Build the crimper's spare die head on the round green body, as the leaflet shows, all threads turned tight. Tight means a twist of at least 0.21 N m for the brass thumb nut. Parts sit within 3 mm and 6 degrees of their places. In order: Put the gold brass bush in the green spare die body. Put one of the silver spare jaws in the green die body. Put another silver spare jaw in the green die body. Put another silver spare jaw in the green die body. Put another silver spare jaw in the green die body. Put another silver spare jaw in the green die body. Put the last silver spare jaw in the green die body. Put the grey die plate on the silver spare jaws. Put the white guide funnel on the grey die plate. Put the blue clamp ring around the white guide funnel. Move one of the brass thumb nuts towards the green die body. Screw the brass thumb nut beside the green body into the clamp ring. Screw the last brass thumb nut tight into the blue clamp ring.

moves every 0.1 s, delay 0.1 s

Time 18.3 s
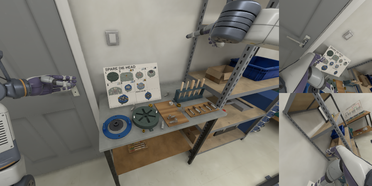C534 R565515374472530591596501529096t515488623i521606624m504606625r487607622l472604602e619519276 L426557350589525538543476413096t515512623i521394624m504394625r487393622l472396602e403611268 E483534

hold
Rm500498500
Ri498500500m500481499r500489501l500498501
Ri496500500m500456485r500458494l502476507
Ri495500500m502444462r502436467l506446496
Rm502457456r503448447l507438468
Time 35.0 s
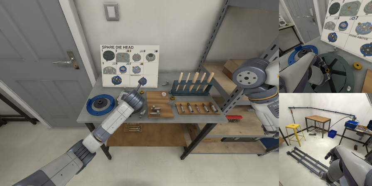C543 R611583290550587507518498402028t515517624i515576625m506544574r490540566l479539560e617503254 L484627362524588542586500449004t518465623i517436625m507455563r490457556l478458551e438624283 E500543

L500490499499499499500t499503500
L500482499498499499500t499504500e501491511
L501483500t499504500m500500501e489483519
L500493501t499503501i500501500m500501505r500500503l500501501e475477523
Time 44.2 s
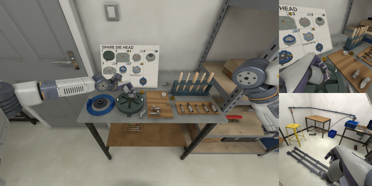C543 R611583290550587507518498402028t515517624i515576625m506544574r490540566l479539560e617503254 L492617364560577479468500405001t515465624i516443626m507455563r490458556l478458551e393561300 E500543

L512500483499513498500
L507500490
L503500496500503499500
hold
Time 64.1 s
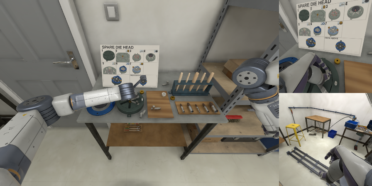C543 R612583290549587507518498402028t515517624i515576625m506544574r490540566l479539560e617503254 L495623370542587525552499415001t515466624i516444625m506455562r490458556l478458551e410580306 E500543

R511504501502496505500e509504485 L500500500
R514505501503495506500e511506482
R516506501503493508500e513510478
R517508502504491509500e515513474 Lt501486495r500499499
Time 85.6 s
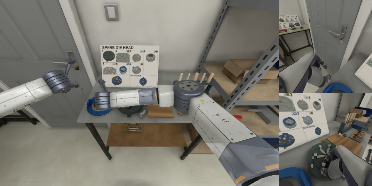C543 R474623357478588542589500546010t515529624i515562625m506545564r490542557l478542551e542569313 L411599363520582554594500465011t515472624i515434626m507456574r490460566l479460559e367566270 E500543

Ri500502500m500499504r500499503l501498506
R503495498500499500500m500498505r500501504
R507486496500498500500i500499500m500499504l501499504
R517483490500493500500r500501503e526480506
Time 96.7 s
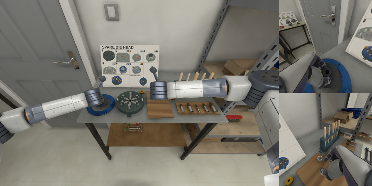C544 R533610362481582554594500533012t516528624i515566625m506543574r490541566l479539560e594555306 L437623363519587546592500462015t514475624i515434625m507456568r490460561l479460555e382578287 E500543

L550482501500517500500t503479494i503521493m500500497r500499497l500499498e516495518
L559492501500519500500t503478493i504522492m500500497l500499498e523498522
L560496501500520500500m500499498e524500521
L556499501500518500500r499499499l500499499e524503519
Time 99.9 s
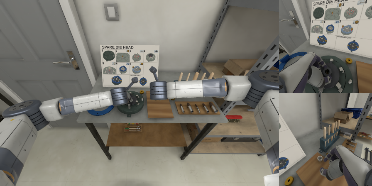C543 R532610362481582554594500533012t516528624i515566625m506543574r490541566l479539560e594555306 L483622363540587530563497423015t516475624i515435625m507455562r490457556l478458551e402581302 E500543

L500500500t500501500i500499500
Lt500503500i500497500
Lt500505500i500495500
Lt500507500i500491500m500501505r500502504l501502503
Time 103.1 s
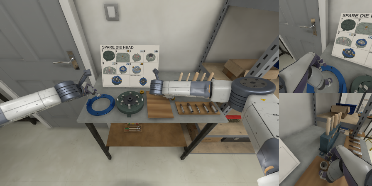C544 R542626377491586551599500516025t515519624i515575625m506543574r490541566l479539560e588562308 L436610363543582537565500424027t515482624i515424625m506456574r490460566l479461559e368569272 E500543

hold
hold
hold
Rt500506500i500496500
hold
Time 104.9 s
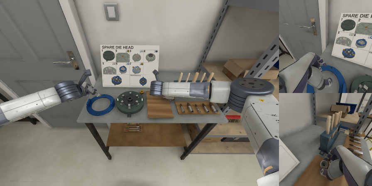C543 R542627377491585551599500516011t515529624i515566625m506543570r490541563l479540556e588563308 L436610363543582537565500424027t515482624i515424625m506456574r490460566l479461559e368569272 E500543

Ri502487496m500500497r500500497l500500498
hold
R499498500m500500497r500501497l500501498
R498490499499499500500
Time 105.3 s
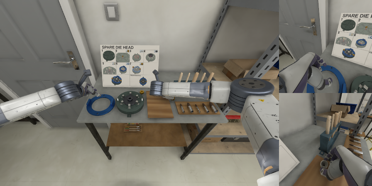C543 R542627377491585551599500516011t515529624i516566625m506544567r490541559l479540553e588563308 L436610363543582537565500424027t515482624i515424625m506456574r490460566l479461559e368569272 E500543

R494480498500498500500
R482473495500496500500m500501498r499501498l500501499
R467474492500494499500
R451482488500491499500
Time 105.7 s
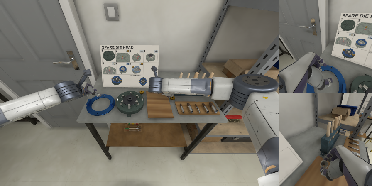C543 R537619376489586551598500520011t515529624i516566625m507544564r490542557l478541552e588560309 L436609363543582537565500424027t515482624i515424625m506456574r490460566l479461559e368569272 E500543

R440491485500489500500
R435497483500488500500
R436499483500487500500
R439500484500488500500
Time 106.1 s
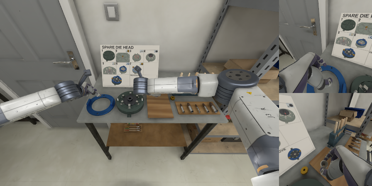C543 R514615370483586548594499534012t515529624i516566625m507545563r490542556l478541551e576558313 L436610363543582537565500424027t515482624i515424625m506456574r490460566l479461559e368569272 E500543

R444500486500490501500
R451500488500492501500
R460501490500494500500
R471502492500496500500
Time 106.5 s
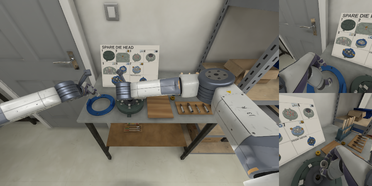C543 R492615365476586546589500547012t515529624i516566625m507545563r490542556l478541551e561559315 L436610363543582537565500424027t515482624i515424625m506456574r490460566l479461559e369569272 E500543

R481504495500497500500
R491503498
hold
hold
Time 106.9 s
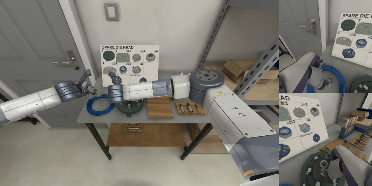C543 R485617363475586545587500549012t515529624i516566625m507545563r490542556l478541551e554560315 L436610363543582537565500424027t515482624i515424625m506456574r490460566l479461559e368569272 E500543

R500501499
R499502499
R499503499
R500503500
R500504500
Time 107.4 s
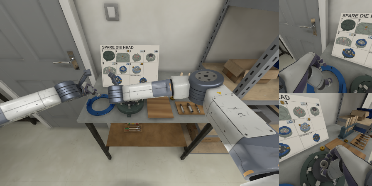C543 R485617363475586545587500550012t515529624i516566625m507545563r490542556l478541551e554560315 L436610363543582537565500424027t515482624i515424625m506456574r490460566l479461559e368569272 E500543

R500504500
hold
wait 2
R500501500
R500503500
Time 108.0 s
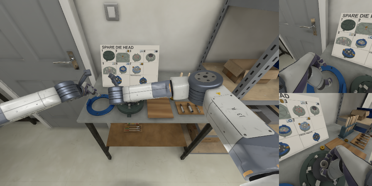C543 R485619363475586545587500550012t515529624i516566625m507545563r490542556l478541551e553561315 L436610363543582537565500424027t515482624i515424625m506456574r490460566l479461559e368569272 E500543

R500504500
R500503500
hold
Rt502510498i501490498r500501500
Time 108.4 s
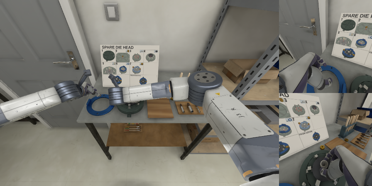C543 R485620363475586545587500550012t515529624i516566625m507545563r490542556l478541551e553561315 L436610363543582537565500424027t515482624i515424625m506456574r490460566l479461559e368569272 E500543

Rt500503499i500497499
Rt500499500i500501500r500499500
Rt499497500i500503500r500499500
Rt500495500i501505500
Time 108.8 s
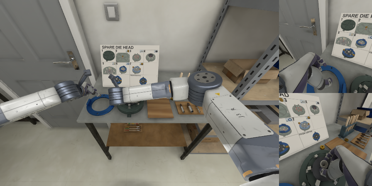C543 R485620363475586545587500550014t516527624i515568625m507545563r490542556l478541551e553561315 L436610363543582537565500424027t515482624i515424625m506456574r490460566l479461559e368569272 E500543

Rt500493500i500506500m500499505r500499502l500499501
Ri500503500m500500506r500499506l501498506
Rm500500506
R500498500i499500500m500500506l500499503 L500500499499502501500t500507500i500493500
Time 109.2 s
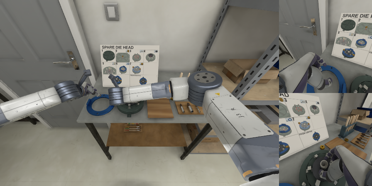C543 R485620363475586545587500550023t515521624i516573625m507544568r490540560l479540555e553561315 L436610363543582537565500424027t515482624i515424625m506456574r490460566l479461559e368569272 E500543

R500490500499496499500m500499505r500500502l500500502 L499500492495509507500t500510500i500490500
R499481501497490498500t500494500i500507500r500500502l500500502 L497499484489517515500
R497478501494480496500t500488500i500513500r500500502 L496497478487523522500
R494482500492470493500r500500502 L497497477486526525500
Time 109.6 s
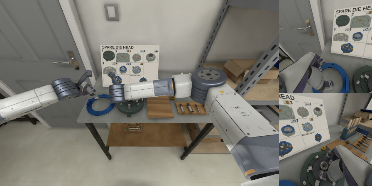C543 R484615363473587540582500557027t515518624i515576625m507543574r490540564l478539558e555559315 L435610359537590523553500415040t515491624i515415625m506456574r490460566l479461559e368567271 E500543

R490487499492464491500r500500502l501500501 L499500479489524523500
R486492499493463490500 L499503482492520519500
R485496499494464490500 L499504489496512512500
R484498498495464489500 L499501496
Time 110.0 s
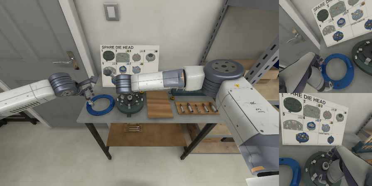C543 R480611362470594516547499588041t515508624i515586625m507543574r490540566l479539559e562551315 L433610350512599503525500403042t515492624i515414625m506456574r490460566l479461559e368563272 E500543

R484498497497463488500
R483499496498463488500 L500500500
R482499496499466489500
R482499496501471490500
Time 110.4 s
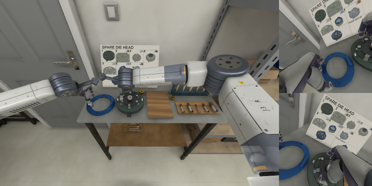C543 R474611360483598500498500600042t515508624i515586625m507543574r490540566l479539559e563548315 L433610350510599503523500403042t515492624i515414625m506456574r490460566l479461559e368563272 E500543

R488500497501482494500
R495501498501492498500
hold
R501500500500500500500
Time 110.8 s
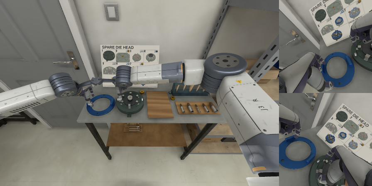C543 R470610359490599498476500597042t515508624i515586625m507543574r490540566l479539559e560546315 L433610350510599503523500403042t515492624i515414625m506456574r490460566l479461559e368563272 E500543

hold
hold
B500504498
B500514491
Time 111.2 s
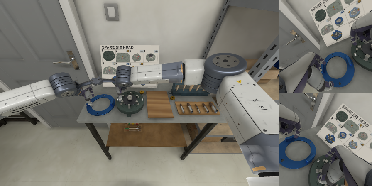C543 R470610359490599498477500597042t515508624i515586625m507543574r490540566l479539559e560546315 L433610350510599503523500403042t515492624i515414625m506456574r490460566l479461559e368563272 E500543

B500528480
B499541471
B498552464
B498559459
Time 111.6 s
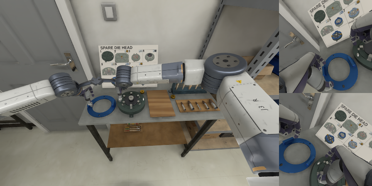C544 R470610359490599498477500597042t515508624i515586625m507543574r490540566l479539559e561546316 L433610350510599503523500403042t515492624i515414625m506456574r490460566l479461559e369563270 E500543

B496563456
B493560458
B492554462
B493543469
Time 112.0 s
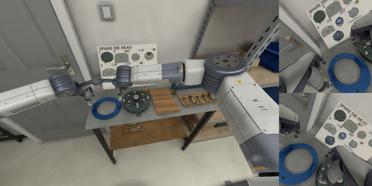C544 R470611359490599498477500597042t515508624i515586625m507543574r490540566l479539559e562546316 L433611350510599502523500403042t515492624i515414625m506456574r490460566l479461559e370563271 E500543

B494531477
B496517487
hold
hold
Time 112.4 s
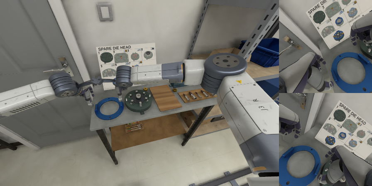C543 R470611359490600498477500597042t515508624i515586625m507543574r490540566l479539559e561546315 L433611350510599503523500403042t515492624i515414625m506456574r490460566l479461559e369563272 E500543

hold
hold
hold
hold
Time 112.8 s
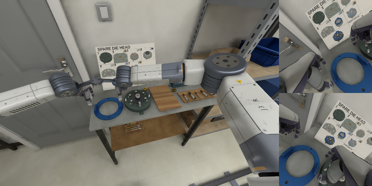C543 R470610359490599498477500597042t515508624i515586625m507543574r490540566l479539559e560546315 L433610350510599503523500403042t515492624i515414625m506456574r490460566l479461559e368563272 E500543

hold
hold
R501510500500500501500 L500510500500500498500
R500521500499500502500 L499521500501500496500
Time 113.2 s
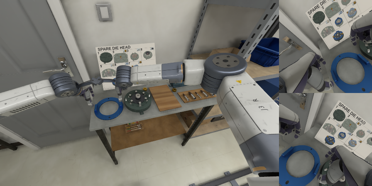C543 R470610359490599498477500597042t515508624i515586625m507543574r490540566l479539559e560546315 L433610350510599503523500403042t515492624i515414625m506456574r490460566l479461559e368563272 E500543

R501531500499500503500 L498531500501500494500
R500532501499500504500 L499532500501500494500
R501529500 L499529500501500495500
R500521500500500502500 L500522500
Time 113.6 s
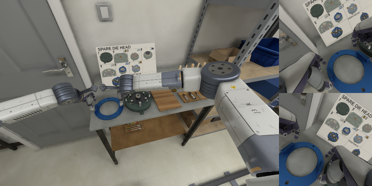C543 R470622359486599496477500597042t515508624i515586625m507543574r490540566l479539559e561553315 L433622350518598504523499403042t515492624i515414625m506456574r490460566l479461559e367567269 E500543

R500514499 L500514500
R500508500t499506500i500494500 L500507500t500494500i500506500
L500503500
R500501500 Li500506500
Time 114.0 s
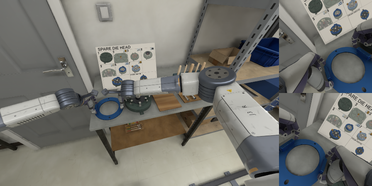C543 R470627359485599497477500597038t515510624i515583625m507543574r490540566l479539559e561557315 L433627350519598504523500403038t515490624i515417625m506456574r490460566l479461559e367569269 E500543

Rt500504500i500495500 L500500500t500496500i500505500
Ri500495500 Lt500497500i500505500
Rt500503500i500495500 Lt500497500
Rt500503500i500495500 Lt500496500i499500500
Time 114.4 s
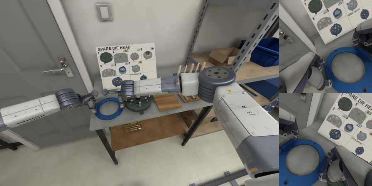C543 R470627359485599497477500597030t515515624i515577625m507543574r490540566l479539559e561557315 L433627350519598504523500403030t515485624i515423625m506456574r490460566l479461559e367569269 E500543

Rt500499500i500501500 Lt501500500
Rt501506499i501494499r500500499 Lt500493499i500507499m500500499r500500499
Rt501513498i501487498m500500497r500500497l500500498 Lt501486498i502514498m500500497r500500497l500500497
R500499500t502519497i502481496 L500499500t501481497i502519497l501500497
R500495500m500500497r500500497l501500497 L500495500i502517497m500500497r500500497
R500490500t501519497i502481496m500500497r500500497 L500490500t501481496i502519496m501500497r500500497l501499498
R500484500m500500497l501501498 L500484500m501500497l500500498
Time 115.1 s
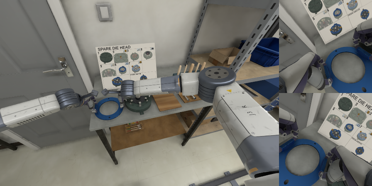C544 R470627359485599496477500597027t515517624i515575625m507543571r490540563l479539557e561557315 L433627350519598504523500403027t515483624i515425625m506456571r490460563l479461556e367569268 E500543

R501479499500502500500m500500497r500500497l500500498 L501479500500501499500m500500497r500500497l500500498
R504474495500508500500m500500497l500500498 L502475505500508499500m500500497r500500497l500500498
R508472491500516500500 L504473513500516500500
R514473489500522500500m500500497r500501497l500501498 L511473520500523500500m500500497r500499497l500499498e505489512
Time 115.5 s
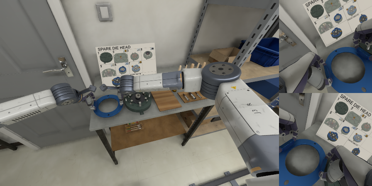C544 R471619358485599497481500598027t514517624i514574625m507543567r490540560l479539555e562553315 L433619350520598504520500402027t515482624i515425625m506456567r490460560l479460554e366567268 E500543

R521476489500526500500 L520475525500526500500e509490520
R529484490500529500500 L532484529500529500500
R535494491500531499500m500501498r500501498l500501498 L543493532500531500500t502481496m500499498r499499499l500499499
R536499492499532499500 L549498534500532500500
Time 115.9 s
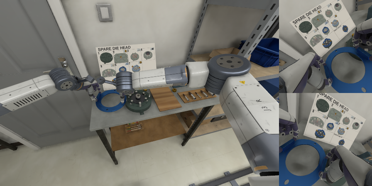C543 R478610354484599503515500599027t514517624i514574625m507543564r490541557l479540553e564547315 L441611359519598497485499401027t515482624i515425625m506456564r490459557l478459552e370564276 E500543

R535501492499533500500 L552500534501533500500
R531500493500534500500m500501499r499502499 L553500532501534500500r500498499
R529501493500534499500 L555500530501534499500
R525500495499533499500 L555499528500533500500
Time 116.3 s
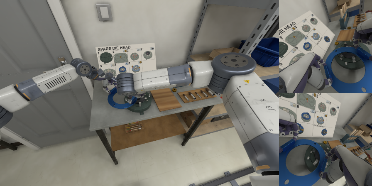C544 R492610351486599509556500583027t514517624i514575625m507544563r490542556l478541551e565546314 L460610372516598488443499418027t515482624i515425625m506455563r490458556l478458551e387567295 E500543

R522501496499532499500 L554500526500532500500
R516501498500530499500e488495500 L549499522501530500500
R511502498500528499500e482487499 L543501518501527500500e575492526
R504505498500524500500e481486499 L533505512501523500500
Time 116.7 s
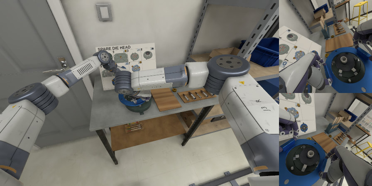C544 R501610349492599513586500551028t514517624i514575625m507545562r490543555l478541551e562547314 L481610382510598482414500450027t515482624i515425625m506455562r490457556l478458551e414569310 E500543

R499511498500520500500e480496500 L524511508501519500500
R498513498500514500500e485500500 L514514504501513500500
R499508500 L507508503501507500500
hold
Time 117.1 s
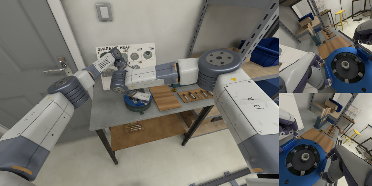C544 R502614349496599515597500525028t514517624i514575625m507545562r490543555l478541551e554544315 L492614386506598480403500475027t515482624i515425625m506455562r490457556l478458551e440566316 E500543

hold
hold
L500499500
hold
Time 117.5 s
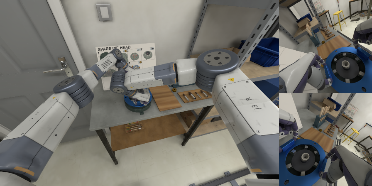C543 R502615349496599516597500523028t514517624i514574625m507545562r490543555l478541551e554544315 L493615386505598481403501477027t515482624i515425625m506455562r490457556l478458551e443566316 E500543

L500500500
R500500500
R500501500 L500501500
R500502500 L500502500
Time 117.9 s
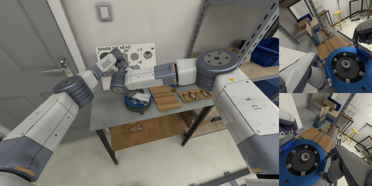C543 R502615349496599515597500524028t514517624i514574625m507545562r490543555l478541551e554544315 L493615386505598481403500477027t515482624i515425625m506455562r490457556l478458551e442566316 E500543

R500503499 L500504500
R500504499 L500504500
R499504499 L500504500
hold
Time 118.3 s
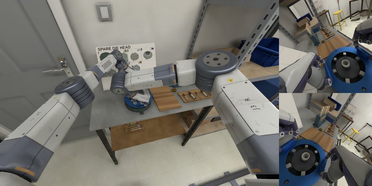C544 R502616349496599515597500524028t514517624i514575625m507545562r490543555l478541551e554545315 L493616386505598481403500477027t516482624i515425625m506455562r490457556l478458551e443566316 E500543

R500500500
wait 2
R500502500 L500502500
R500506500 L500505500
R500508499 L500507500
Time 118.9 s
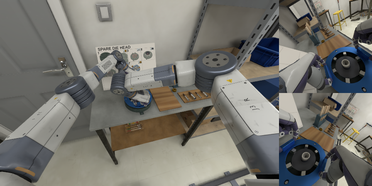C543 R502617349496599515597500524028t514517624i514574625m507545562r490543555l478541551e554545315 L493617386505598481403500477027t515482624i515425625m506455562r490457556l478458551e444566316 E500543

R500507499 L500507500
R500504499 L500505500
R500503500 L500503499
hold
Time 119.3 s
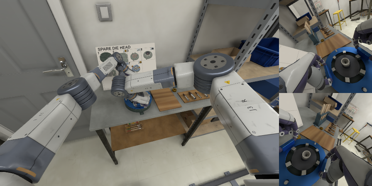C544 R502620349496599515597500524028t515517624i514575625m507545562r490543555l478541551e553547315 L493620386505598481403500477027t516482624i515425625m506455562r490457556l478458551e445568315 E500543

Rt500514498i502486498 Lt502486498i501514498
Rt500505500i501495500 L500500500t500495500i500505500
Rt500499500i500501500 Lt500501500i500499500
Rt501497500i500503500 Lt500503500i500497500
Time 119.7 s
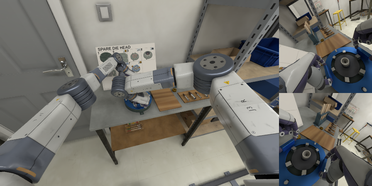C543 R502620349496599515597500524029t514516624i515575625m507545562r490543555l478541551e553547315 L493620386505598481403500477028t515483624i515424626m506455562r490457556l478458551e444568315 E500543

Rt501495500i500505500 Lt500505500i500495500
Rt500491500i500510500m500499505r500498504l500500503 Lt500509500i500491500m500501505r500502504l500501501
Rt500493500i500508500m500498507l500499503 Lt500507500i500493500m500501506r500501503l501502505
Rt500496500m500499508r500498507l501498506 Lt500504500m500500506r500502507l500501504
